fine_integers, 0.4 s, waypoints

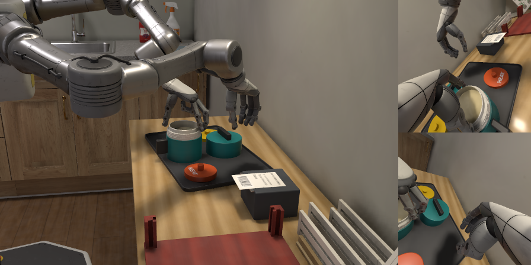R 636 -448 157, 0 0 -100, 89 45 0, 31, tips 15 27 134, 25 75 135, 7 74 135, -11 74 131. L 532 -293 112, 0 0 -100, -81 59 0, 104, tips 9 9 133, 25 -110 136, 7 -114 135, -11 -44 66. Camera 62 -1406 541, 40 85 -35, 91 -42 1
63641,-44834,15681,-16529,-26714,-21,3086,1476,2730,13389,2482,7465,13521,660,7407,13498,-1109,7409,13141,53187,-29282,11202,14268,-27989,-18,10370,889,905,13333,2540,-10993,13566,721,-11362,13533,-1069,-4370,6590

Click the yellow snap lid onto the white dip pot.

63666,-44894,15732,-16380,-26810,112,2858,1474,2778,13397,2480,7258,13506,609,7325,13482,-1112,7402,13144,55358,-26983,13202,14265,-27991,34,9242,1030,119,13412,2604,-10439,13576,720,-10535,13536,-1069,-4326,7079
